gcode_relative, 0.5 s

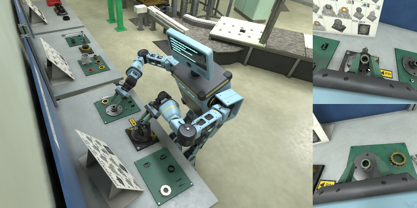R 564 -314 75, 75 16 -64, 20 -98 0, 60. L 496 4 150, 77 1 -64, 1 -100 -1, 27. Base. Camera 900 770 1134, -40 -60 -69, -86 51 5

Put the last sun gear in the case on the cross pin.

T2 G91 G1 X-1.2 Y-0.7 Z-11.5 A0.0 B0.0 C0.0 S0.2
